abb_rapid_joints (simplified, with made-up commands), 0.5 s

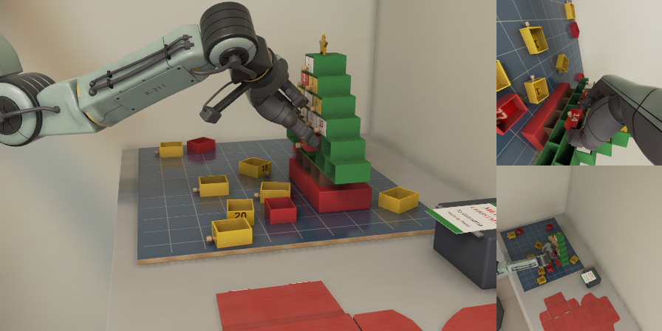R joints 25 32 83 50 -89 -118, 752 -124 137, 71 -3 -71, 3 100 -1, 28, tips 20 24 149, 19 87 150, 8 54 76, -13 52 67. Torso joints 636. Base. Camera 461 -938 363, 22 93 -31, 97 -23 -1
MoveAbsJ [24.9,31.8,83.1,50.4,-88.8,-117.5], v10, fine, tool0;
g_MoveTo 27.5;
Set_thumb [19.6,23.8,148.6];
Set_index [19.4,87.0,150.3];
Set_middle [8.4,53.9,76.0];
Set_ring [-13.4,52.1,67.3];
Set_torso [635.7];
Set_base [0.0,0.0,0.0];

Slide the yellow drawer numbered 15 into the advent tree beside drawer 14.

MoveAbsJ [25.3,30.3,85.7,50.6,-89.8,-116.9], v30, fine, tool0;
g_MoveTo 30.4;
Set_thumb [19.5,22.9,148.6];
Set_index [19.5,90.2,150.3];
Set_middle [8.4,53.5,84.6];
Set_ring [-13.3,48.0,76.9];
